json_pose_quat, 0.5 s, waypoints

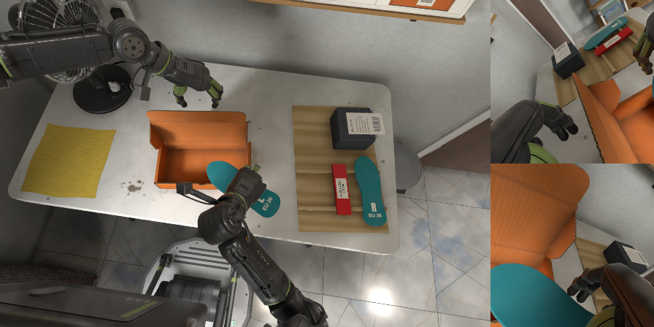R 357 -158 130, 12 4 -99, 91 -41 9, 70, tips 15 4 124, 24 89 125, 6 89 125, -10 43 56, -22 42 51. L 539 -22 227, 0 1 -100, -23 97 1, 62, tips 15 -8 124, 24 -86 125, 6 -86 126, -10 -40 66, -21 -40 60. Base. Camera 173 -187 809, 35 4 -94, 14 -99 1
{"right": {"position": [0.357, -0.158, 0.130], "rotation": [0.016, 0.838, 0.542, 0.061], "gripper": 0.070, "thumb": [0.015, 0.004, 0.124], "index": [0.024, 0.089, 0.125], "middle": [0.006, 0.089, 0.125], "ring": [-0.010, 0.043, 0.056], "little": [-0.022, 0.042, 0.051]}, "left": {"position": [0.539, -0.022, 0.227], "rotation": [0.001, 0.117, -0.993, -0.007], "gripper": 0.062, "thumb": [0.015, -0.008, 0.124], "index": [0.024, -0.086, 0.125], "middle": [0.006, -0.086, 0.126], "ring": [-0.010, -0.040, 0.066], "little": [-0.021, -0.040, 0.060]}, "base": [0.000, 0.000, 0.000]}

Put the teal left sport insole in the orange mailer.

{"right": {"position": [0.407, -0.052, 0.120], "rotation": [-0.017, 0.699, 0.714, 0.038], "gripper": 0.055, "thumb": [0.016, 0.016, 0.124], "index": [0.023, 0.081, 0.125], "middle": [0.006, 0.083, 0.125], "ring": [-0.011, 0.043, 0.055]}, "left": {"rotation": [0.001, 0.118, -0.993, -0.007], "middle": [0.006, -0.087, 0.126], "little": [-0.021, -0.040, 0.059]}}
